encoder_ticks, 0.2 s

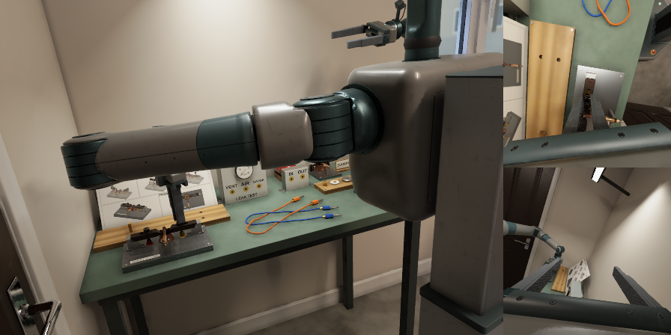R joints 58 40 6 111 -71 82 -25, 549 -246 562, 34 94 -7, 91 -30 28, 128. L joints 85 65 -93 105 -94 83 -42, 558 423 85, 0 0 -100, -99 -14 0, 17. Torso joints 741. Base. Camera -408 618 546, 85 -41 -32, -46 -88 -10
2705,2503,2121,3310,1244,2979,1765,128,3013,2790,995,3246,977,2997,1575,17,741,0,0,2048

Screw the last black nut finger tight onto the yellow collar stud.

2708,2503,2120,3308,1244,2980,1766,128,3024,2790,979,3246,981,2991,1160,0,739,0,0,2048
